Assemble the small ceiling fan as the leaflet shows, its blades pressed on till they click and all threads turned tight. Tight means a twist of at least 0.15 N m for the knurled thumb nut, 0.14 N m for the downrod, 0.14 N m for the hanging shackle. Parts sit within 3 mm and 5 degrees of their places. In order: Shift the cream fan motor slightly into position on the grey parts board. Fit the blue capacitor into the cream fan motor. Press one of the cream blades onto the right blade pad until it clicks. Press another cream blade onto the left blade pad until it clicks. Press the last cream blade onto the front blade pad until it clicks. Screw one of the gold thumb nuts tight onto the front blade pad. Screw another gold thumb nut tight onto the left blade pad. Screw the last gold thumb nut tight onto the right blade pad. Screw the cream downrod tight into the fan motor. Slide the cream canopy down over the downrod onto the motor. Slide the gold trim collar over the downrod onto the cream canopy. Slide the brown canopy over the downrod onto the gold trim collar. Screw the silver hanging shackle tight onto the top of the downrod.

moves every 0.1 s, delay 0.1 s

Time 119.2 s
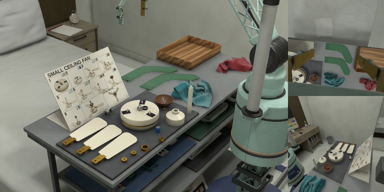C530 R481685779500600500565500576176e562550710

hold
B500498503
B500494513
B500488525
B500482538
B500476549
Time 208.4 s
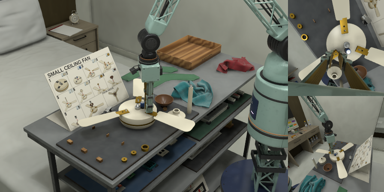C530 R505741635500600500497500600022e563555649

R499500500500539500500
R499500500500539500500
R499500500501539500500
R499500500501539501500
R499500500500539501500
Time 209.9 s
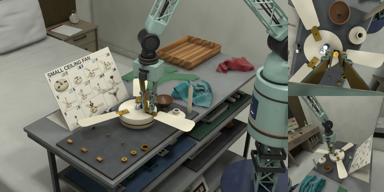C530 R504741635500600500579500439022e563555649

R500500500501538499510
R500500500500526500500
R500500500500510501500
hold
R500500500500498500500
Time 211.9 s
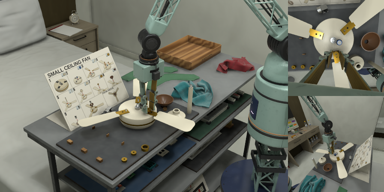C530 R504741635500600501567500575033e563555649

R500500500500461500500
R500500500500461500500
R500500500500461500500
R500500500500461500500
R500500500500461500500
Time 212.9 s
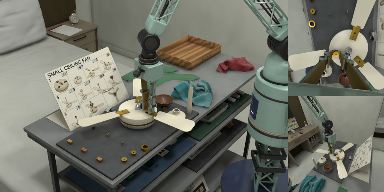C530 R504741635501600501429500571033e563555649

R500500500500461500500
R500500500500461500500
R500500500500461500500
R500500500500461500500
R500500500500461500500
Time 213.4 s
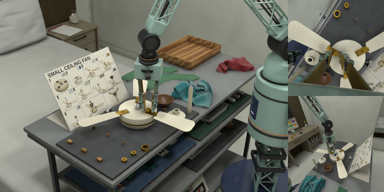C530 R504741635500600501400500503033e563555649

R500499500500462500500
R500500500500462499500
R500501500500461499500
R500500500499461500500
R500500500499461500500
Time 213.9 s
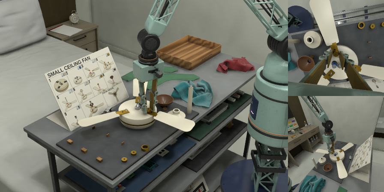C530 R504741635500600501425501434033e563555649

R500500500500461500500
R500500500500469500500
R500499500500485500500
R500500500500496500500
hold
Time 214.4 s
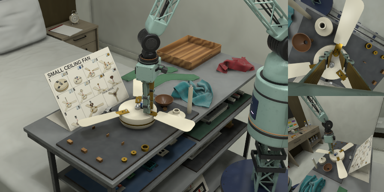C530 R504741635500600500468500405033e563555649

hold
R500500500500501500485
hold
R500500500500500500500
hold
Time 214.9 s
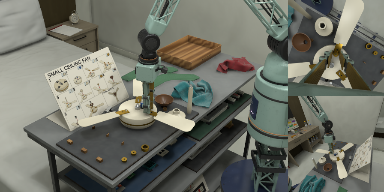C530 R505741635500600500467500405023e563555649

hold
hold
R500500500500508500494
R500500500500523500500
R500500500500535500500
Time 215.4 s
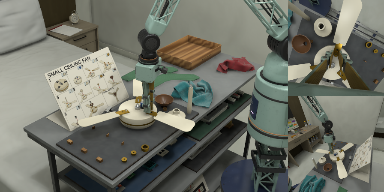C530 R505741635500600500452500412022e563555649

R500500500500539500500
R500500500500539500500
R500500500500539500500
R500500500500539500500
R500500500500539500500
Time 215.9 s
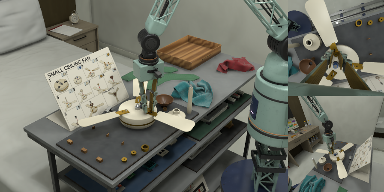C530 R505741635500600500405500468022e563555649

R499500500501539500500
R499500500501539500500
R500500500500539501500
R500500500499539501500
R499500500500539500500
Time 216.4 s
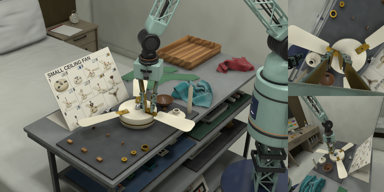C530 R505741635500600500409500542022e563555649

R499500500501539499500
R500500500500539500500
R500500500500539501500
R499500500500539501500
R499500500500539500500
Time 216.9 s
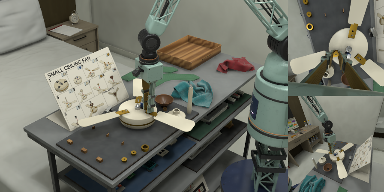C530 R505741635500600500463500593022e563555649

R499500500500539500500
R499500500500539500500
R500500500500539500500
R500500500500539501500
R499500500501539501500
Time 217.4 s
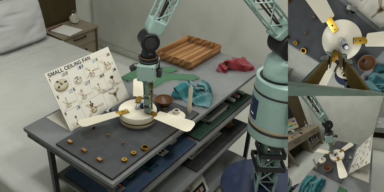C530 R505741635500600500537500593022e563555649

R499500500500539500500
R499500500500539500500
R499500500500539500500
R500500500500539501500
R500500500500539500500
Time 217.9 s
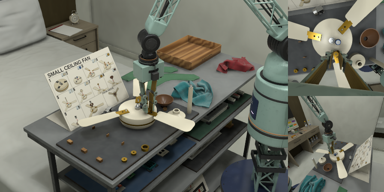C530 R505741635500600500590500543022e563555649

R500500500500539500500
R500500500500539500500
R500500500500540501500
R500500500500539500500
R500500500500539500500
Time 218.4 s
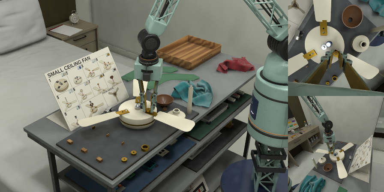C530 R505741635500600500595500469022e563555649

R500500500500539500500
R500500500500539501500
R500500500500539500500
R500500500500537500510
R500500500501523500500
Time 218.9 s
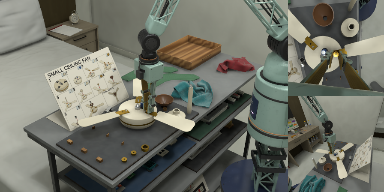C530 R505741635501600500549500413022e563555649

hold
R499500500500500500500
R500500500500497500500
R500500500500483500500
R500500500500468500500
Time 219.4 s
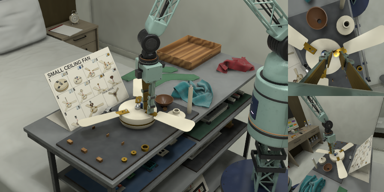C530 R504741635500600501553500415033e563555649

R500500500500461500500
R500500500500460500500
R500500500500461500500
R500500500500461499500
R500500500500461499500
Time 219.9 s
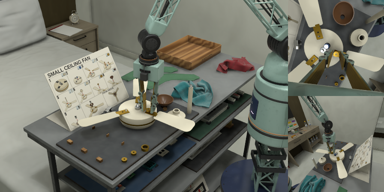C530 R504741635500600501597500474033e563555649

R500500500500461500500
R500500500500461500500
R500500500500461500500
R500500500500461500500
R500500500500461500500
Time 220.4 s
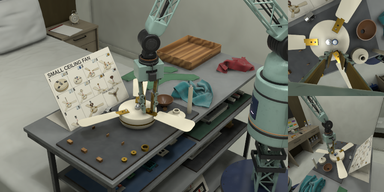C530 R504741635500600501588500547033e563555649

R500500500500461499500
R500500500500461499500
R500500500500461500500
R500500500500461500500
R500500500500461500500
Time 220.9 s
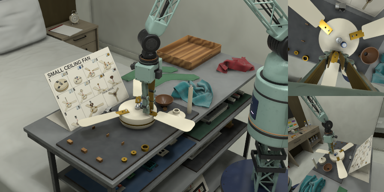C530 R504741635500600501531499595033e563555649

R500500500500461500500
R500500500500461500500
R500500500500461499500
R500500500500461499500
R500500500500461500500
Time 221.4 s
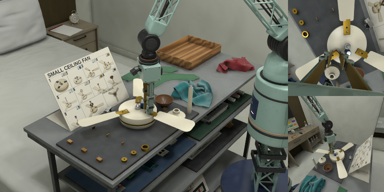C530 R504741635500600501458500591033e563555649

R500500500500462500500
R500500500500461500500
R500500500500461500500
R500500500500461500500
R500500500500461500500
